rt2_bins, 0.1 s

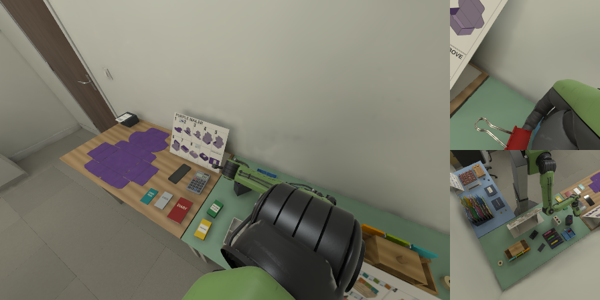R 369 -457 148, 5 -4 -100, 22 -97 5, 18, tips 17 23 124, 16 69 125, 7 45 63, -10 43 56. Base. Head -49 46. Camera 103 -61 823, 46 -52 -72, -75 -66 0

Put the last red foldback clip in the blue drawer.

0 134 116 125 131 127 105 247 128 128 128 128 128 128 128 128 128 128 128 128 128 128 128 128 128
